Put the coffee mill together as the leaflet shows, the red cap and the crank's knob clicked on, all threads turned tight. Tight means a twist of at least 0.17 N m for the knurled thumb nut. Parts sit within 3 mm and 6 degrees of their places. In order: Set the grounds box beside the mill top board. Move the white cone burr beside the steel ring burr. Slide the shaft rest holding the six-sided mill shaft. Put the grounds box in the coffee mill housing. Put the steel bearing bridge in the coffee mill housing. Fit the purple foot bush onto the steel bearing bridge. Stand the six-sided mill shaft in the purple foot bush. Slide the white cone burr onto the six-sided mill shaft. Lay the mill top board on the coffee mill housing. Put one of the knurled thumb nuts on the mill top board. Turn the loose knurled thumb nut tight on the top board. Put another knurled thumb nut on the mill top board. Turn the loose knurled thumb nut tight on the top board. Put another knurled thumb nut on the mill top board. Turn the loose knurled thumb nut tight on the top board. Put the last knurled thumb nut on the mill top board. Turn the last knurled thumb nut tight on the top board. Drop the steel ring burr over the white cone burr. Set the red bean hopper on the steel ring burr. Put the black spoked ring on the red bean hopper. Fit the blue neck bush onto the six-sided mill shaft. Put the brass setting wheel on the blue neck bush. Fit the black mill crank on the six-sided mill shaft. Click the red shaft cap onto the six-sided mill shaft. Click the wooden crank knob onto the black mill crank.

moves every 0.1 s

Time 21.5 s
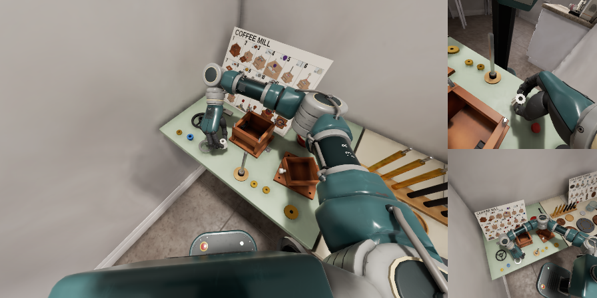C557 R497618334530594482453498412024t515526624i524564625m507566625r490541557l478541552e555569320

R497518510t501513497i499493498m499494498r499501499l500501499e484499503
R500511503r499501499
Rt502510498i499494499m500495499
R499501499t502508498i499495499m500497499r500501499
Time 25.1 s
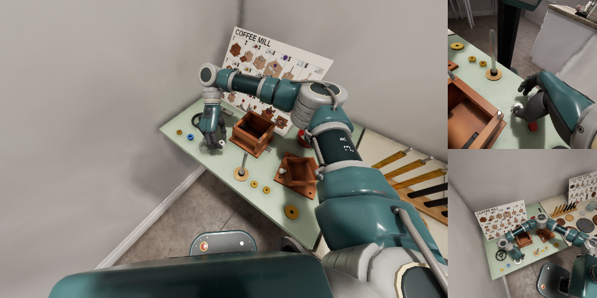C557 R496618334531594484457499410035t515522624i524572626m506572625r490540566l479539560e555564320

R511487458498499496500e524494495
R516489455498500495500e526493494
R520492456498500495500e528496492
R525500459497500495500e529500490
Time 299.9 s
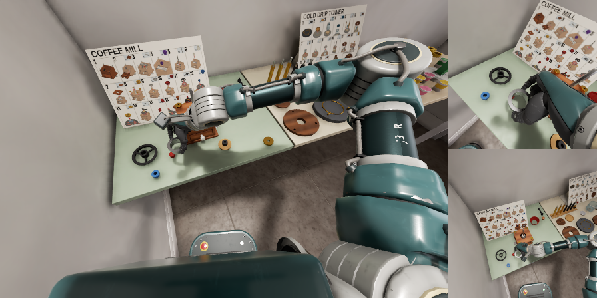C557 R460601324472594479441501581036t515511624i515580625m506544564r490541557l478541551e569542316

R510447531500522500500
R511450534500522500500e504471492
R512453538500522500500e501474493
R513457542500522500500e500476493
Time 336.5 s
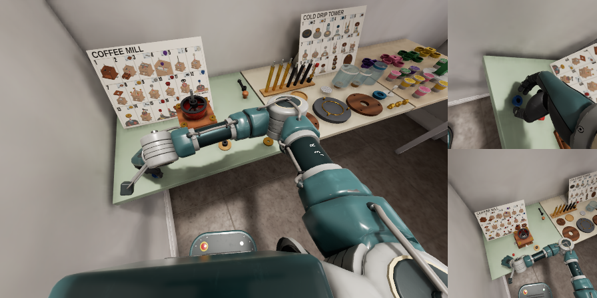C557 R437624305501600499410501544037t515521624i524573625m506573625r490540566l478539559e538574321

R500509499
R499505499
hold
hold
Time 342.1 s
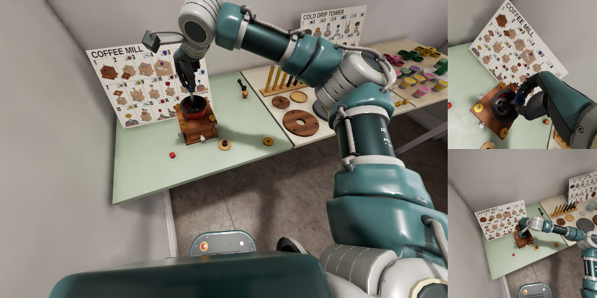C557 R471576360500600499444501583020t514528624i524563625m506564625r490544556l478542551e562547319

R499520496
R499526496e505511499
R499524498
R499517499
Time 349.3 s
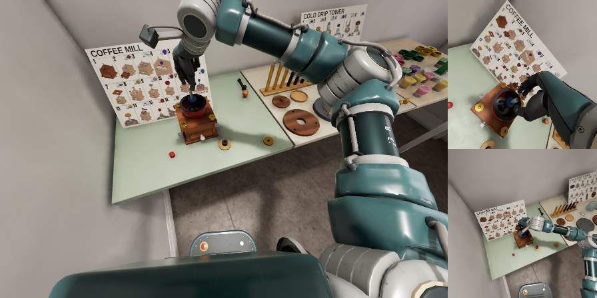C557 R471574360500600499444501583029t515525624i524569625m506569625r490541564l479540556e562545319

Rl500500502
Rr500500502l500500502
hold
Rt500501500i500499500m500499500
Rt500507500i500494500m500493500
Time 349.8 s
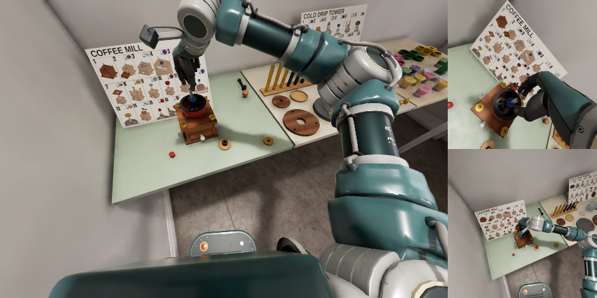C557 R471574360500600499444501583028t515525624i524568625m506568625r490541566l478539559e562545319

Rt500512500i500488500m500488500
Rt500503500i500499500m500499500
Rt500499500i500499500m500499500
Rt500503500i500496500m500496500
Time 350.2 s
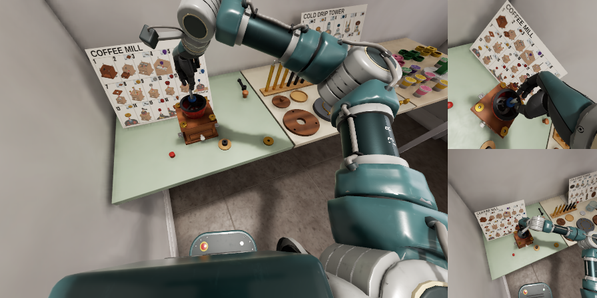C557 R471574360500600499444501583018t515530624i524563626m506563625r490541566l478539559e562545319

R499499499t500504499i500496499m500497499
Rt500501500i500498500m500499500
Rt500503500i500498500m500498500
Rt500504499i499497500m500497500r500500499
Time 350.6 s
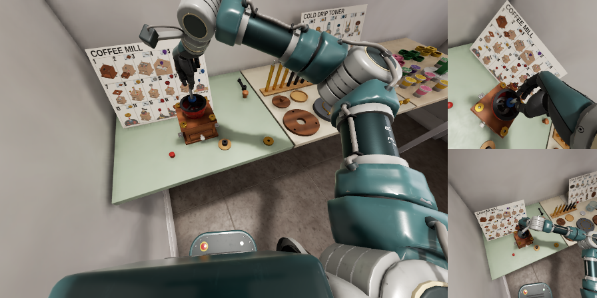C557 R471574360500600499444501583009t515534624i524559626m506559625r490541566l478539559e562545319

Rt501500500i500499500m500499500r500499500
Rt500501500i500499500m500499500
Rt500505499i500497499m500497499r500500499l501500499
R499503499t500501500i500499500m500499500r499500500l501500500
R499507499i500501500
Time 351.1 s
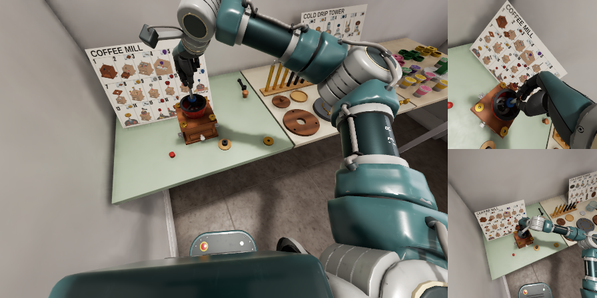C557 R471574360500600499444501583002t515539623i524555625m506556625r490540566l479540559e562545319

R499511499i500501501r500500501
R499511499
R499511499
R499510498
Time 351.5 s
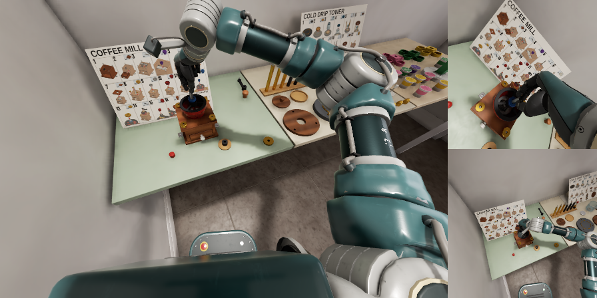C557 R471578360500600499444501583005t515537624i524557626m506557625r490540566l479539559e563548319

R499511498
R499511499i500500499
R499510499
R499509499
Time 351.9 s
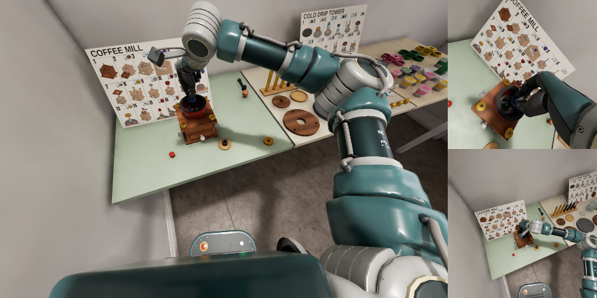C557 R471583360500600499444501583006t515536624i524557625m506557625r490540566l479539559e563550319

R500509499
R500509499t500502500m500499500
R499509499t500506498i499498499m500497498r500500498l500500499
R499512499t501510497i499496499m500495498r500500497l500500497
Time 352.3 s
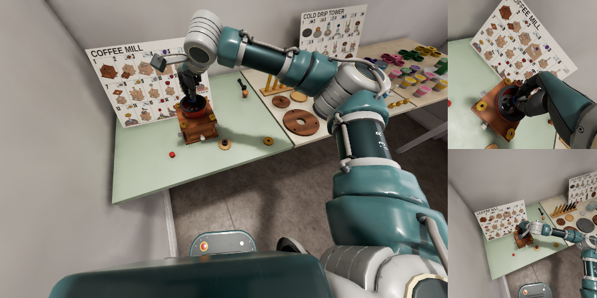C557 R471586360500600500444500583004t515537624i523556625m506556624r490540566l479539559e564552319

R500515499t501512496i499495499
R500518499t501512496m499495498r500500497
R500521499r500500497l501501498e501507500
R500524499l501501498e501507500
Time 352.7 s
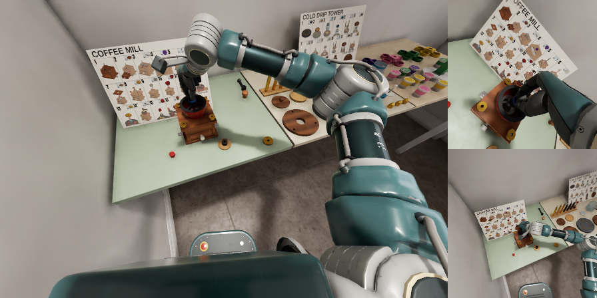C557 R470586361499600501444499583001t515539623i523554624m506555624r490540562l479540556e563553320

R500525499r500500497l501501498
R500525500l500500498
Rr500500497l500500498
hold
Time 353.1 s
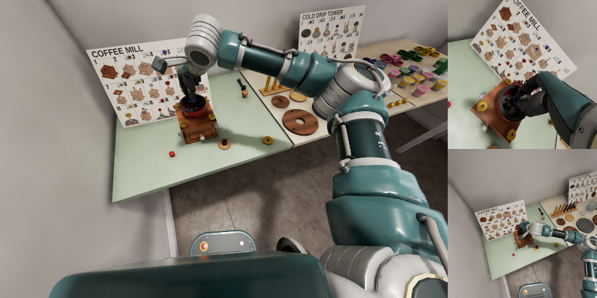C557 R470586361499600501444498583000t514540623i523554624m505555624r490540560l479540554e563552321

R500516500t502510497r500501498l500500498
R500504500
R500499500
Ri499497499r499501499l500501499
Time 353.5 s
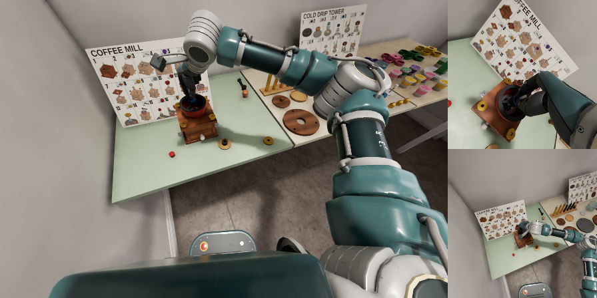C557 R471586360500600499444501583000t515540623i523554625m505555624r491541557l479540552e563551319

Rt501509497
Rt501508497r499501499
Rm500496498r500501499
Rr500502499
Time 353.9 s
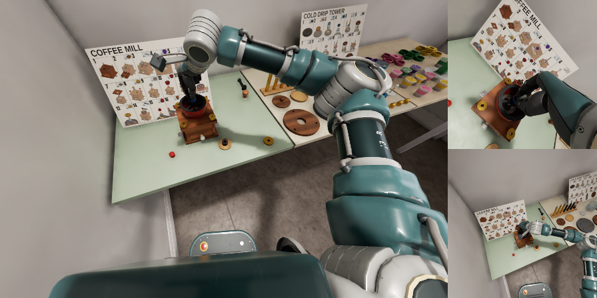C557 R471586360500600499444501583000t515540623i523555625m505556624r490542556l478541551e563551319

Rt501506498i500497499m500496499r500501499
R500499499t500503499i500499499m500498499r499500500
R500498499t500499500i500501500m500501500r500499501
R499495499t500499500
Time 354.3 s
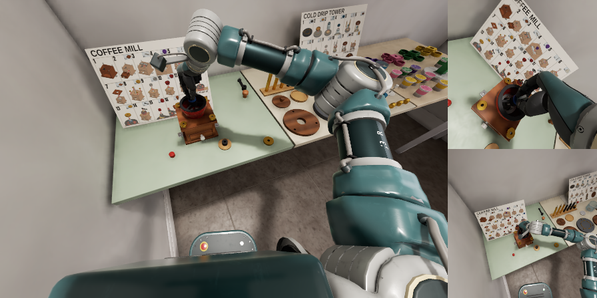C557 R471586360500600499444501583001t515539623i524555625m505556625r489542556l478541551e564551319

R499492499t500498500i499502500m500502500
R499482499t500498500i500502500m500502500
R499471499t500496500i500505500m500505500l500500501
R499472499t500489500i500512500m500511500r500499502l501498503
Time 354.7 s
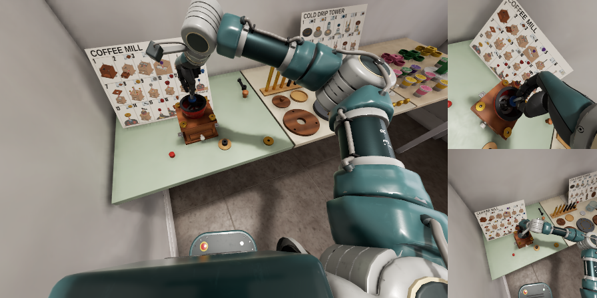C557 R471579360500600499444501583008t515536623i523559625m505559625r490542557l478541551e563548319

R499484498t500489501r500499506l501498505
R499495499i500507501m501507501l500499503
Rt500496501l500500502
Rr500500502l500500502
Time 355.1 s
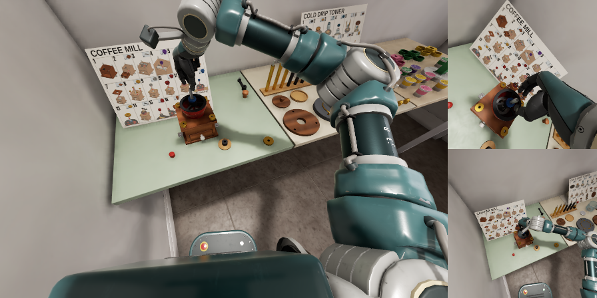C557 R471574360500600499444501583029t515525624i523570626m506569625r490541562l478540555e562546319

Rr500500502
Rr500500502
Rr500500502l500500502
hold
R499499499
Rr500499501l501500501
Rt500497500i500504500m500498499
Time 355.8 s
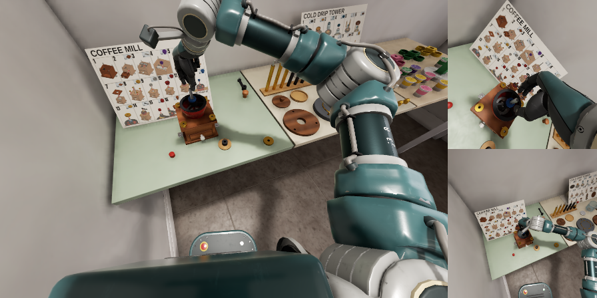C557 R471574360500600499444501583030t515525625i523569626m506569626r490541566l478539559e562546319

Rt500488502i498515502m499486489
Rt500475501i495527501m499475471
Rt501469499i495530498m500478459
Rt501475497i494521496m501489463
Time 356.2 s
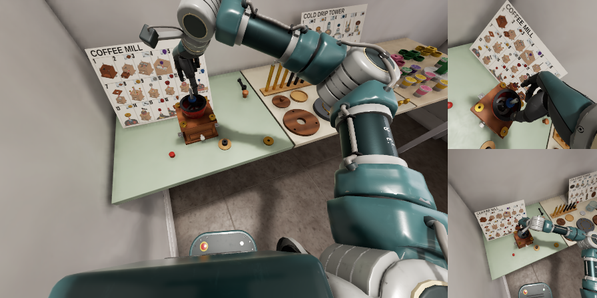C557 R471574360500600499444501583054t515502626i519596627m505545597r490540566l479539559e562546319

Rm501497481
Rm500499493
Rm500500496
hold
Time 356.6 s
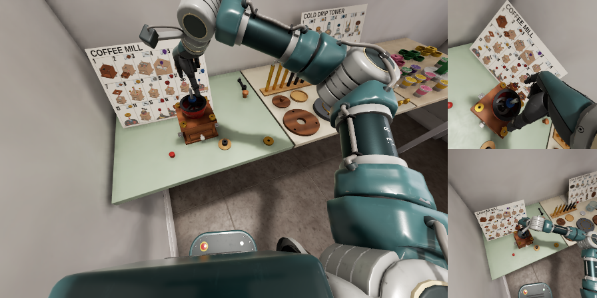C557 R471574360500600499444501583071t515488623i516606624m506543577r490540566l479539559e562546319

Rm500501498
hold
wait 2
R512508496500502500500t500503501i500490502e514503496
R526516494499504501500t499509501i499485502e526507492
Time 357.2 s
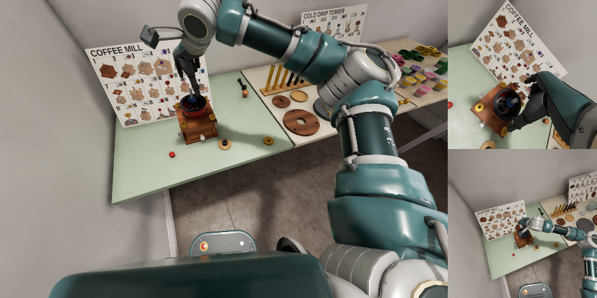C557 R473575359501600499445501584070t516489623i516604624m506543574r490540566l479539559e564546318

R541525491499506502500t499511501i499484497
R549529489498508502500t500512500i500488491
R553532488498510502500t500509497i500489485
R553531488498511503500t500510491i500496493
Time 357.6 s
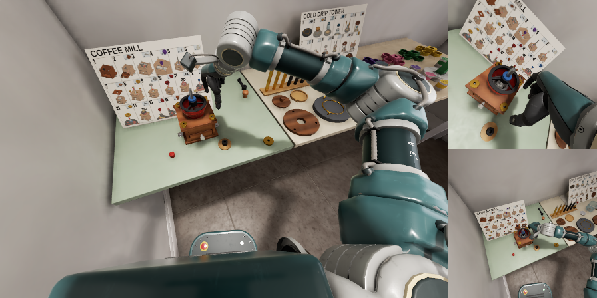C557 R491587355497600497455501589045t515503624i515583616m506543574r490540566l479539559e582553311

R552532487498511503500t500511485i500497493
R552533487498512503500t501518494i501491500m500500499r500501499l500500499e546516462
R552533488499512503500t500498501i501499497m500500499r500501500l500500501e542512459
R551534488499512504500t500499497i500501498m501500500e539510456
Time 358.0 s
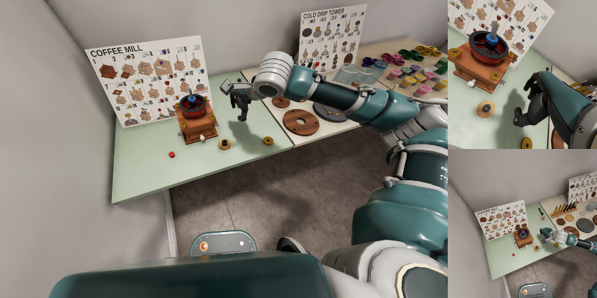C557 R513600351491600496470501595027t516518615i516576612m506543574r490540566l479539559e600560296

R551535488499512504500t500507495i501493498m500500499r500500499l500500499
R550536488499511503500t502526489i503479493m500500497r500500497l500500497
R549536488499510503500t500499498i500501500m500500501r500499500l501500500
R547537489499509503500t500492497i499509499l500500501
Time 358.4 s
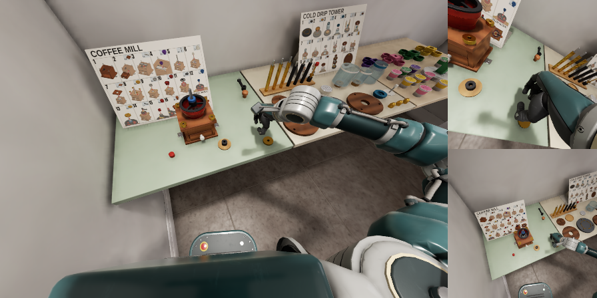C557 R533615346485599497486501599009t516530608i518565607m506543572r490540564l479539558e613563277

R539533491500507502500t499484500i498515502m500500502r500500502
R527526494500505501500l500500501
R513516497
R504509499
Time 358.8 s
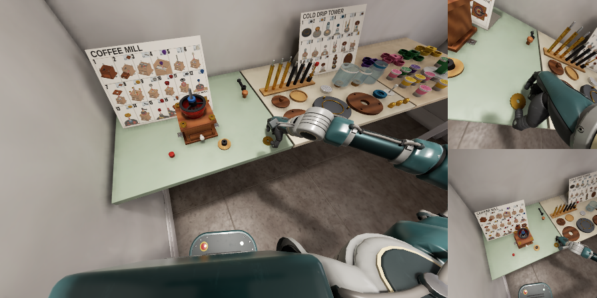C557 R545626344483598498493501600032t515514608i516579609m506543574r490540566l479539560e618564267

R500504499
hold
hold
hold
hold
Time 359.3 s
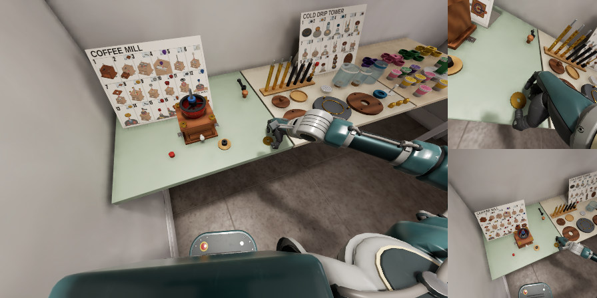C557 R546627343483599497493501600032t516514608i516580609m506543574r490540566l479539560e618564267

R498510500
R498519500501501500500
R499518499
R499508499
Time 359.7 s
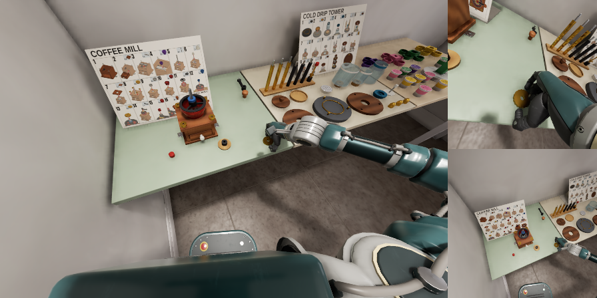C557 R546633344483599498494501600032t516514608i516580609m506543574r490540566l479539560e617566268

R499503499t500500501
hold
Rt500500501
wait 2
Rt501505499i501495499
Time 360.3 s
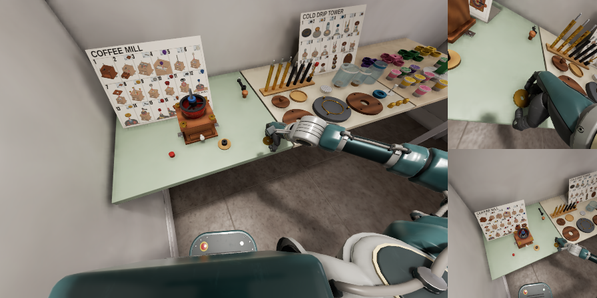C557 R546633344483599498494501600032t515515607i516579609m506543574r490540566l479539560e617566268

hold
hold
Rt501506500i501495500
Ri500495500
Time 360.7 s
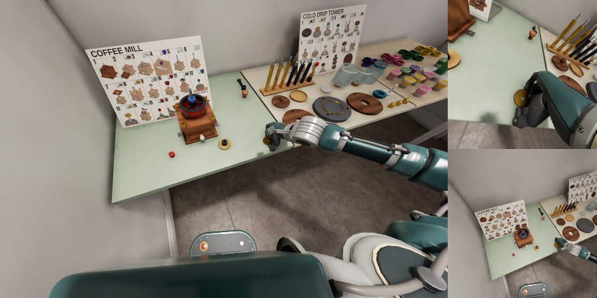C557 R546633344483599498494501600025t517519606i517574608m506543574r490540566l479539560e617566268

Rt500501500i500499500
R500502499t500502500i500497499m500500499r500500499l500500499
Rt500505499i501494498m500500497r500500497l500500497
Rt500508498i501493497l501500497
Rt500507499m500500497r500500497
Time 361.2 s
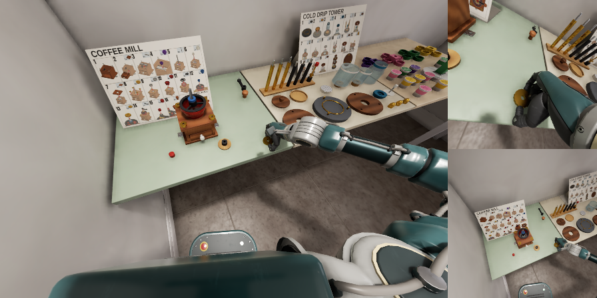C557 R546633344483599498494501600023t517520606i517573607m506543572r490540563l479539557e617566268

Rt500508499i501492498m500500497r500500497l501501498
Rm500500497l501500498
Rm500500497r500500497l500500498
Rm500500497r500500497l500500498
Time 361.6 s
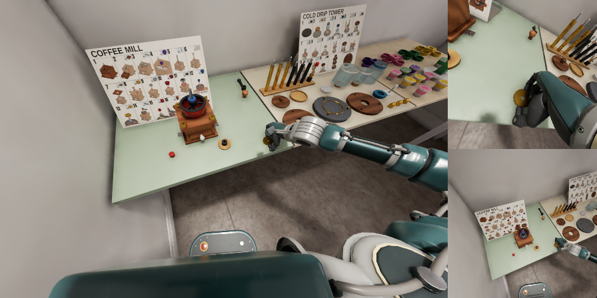C557 R546633344483599498494501600023t517520606i517573607m506544568r490540560l479540555e617566268

hold
R497495500m500500497r500501497l500501498
R492482502500501500500
R482467504501503500500e496493512
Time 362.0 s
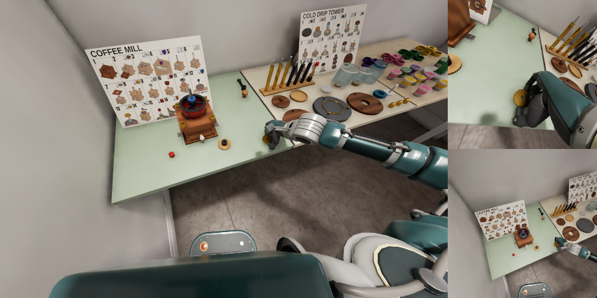C557 R544629344483598498495501600023t516520607i517572608m506544565r490541557l479541552e617566268

R472456506501505500500t500506498i501495498m500501498r499501499l500501498
R465453508500507500500i501494498
R461453509500508500500t500507498i501493498r499501499
R459455509500509500500t500508498r500502499
